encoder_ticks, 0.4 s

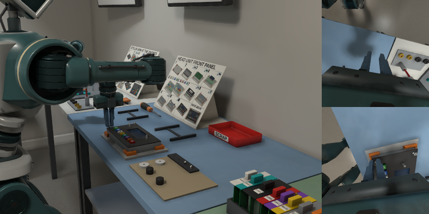R joints 86 10 -99 102 -96 81 14, 365 31 61, 0 0 -100, 98 -20 0, 8. L joints 83 74 -82 112 89 -92 27, 401 353 130, -1 0 -100, 19 98 0, 23. Torso joints 385. Base. Camera -311 -1129 507, 61 75 -27, 78 -63 0
3028,2166,920,3211,956,2973,2210,8,2989,2891,1115,3323,3059,1003,2352,23,385,0,0,2048

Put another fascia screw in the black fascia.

3019,2166,911,3210,944,2964,2212,0,2990,2892,1115,3324,3059,1003,2352,23,385,0,0,2048
